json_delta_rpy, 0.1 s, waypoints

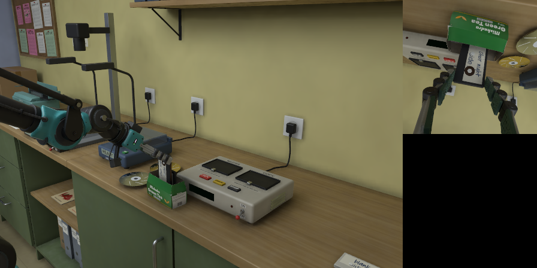R 570 350 157, 61 51 -60, -64 76 0, 63. Camera 674 -673 555, 2 95 -30, 100 -2 0

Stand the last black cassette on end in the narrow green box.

{"arm": {"position": {"x": 0.2, "y": -0.3, "z": -41.1}, "rotation": {"roll": -0.5, "pitch": 0.3, "yaw": 0.4}, "grip": 0.50}}
